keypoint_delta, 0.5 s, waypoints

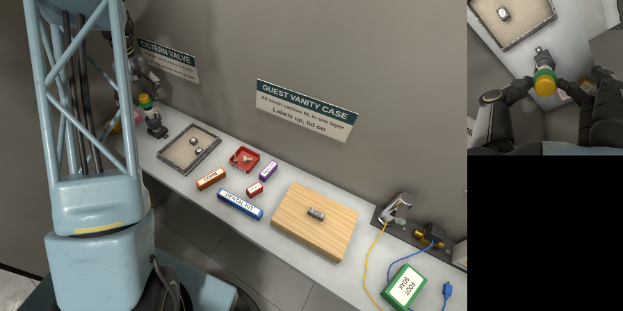R -364 560 735, 0 100 0, -93 0 -37, 44, tips 0 -35 176, 30 95 177, 0 32 178, -30 96 176. Camera 745, -4 78 62, 100 5 0

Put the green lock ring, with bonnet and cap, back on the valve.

R499512501487499494515499505t500519494i500501499m500471490r500500500
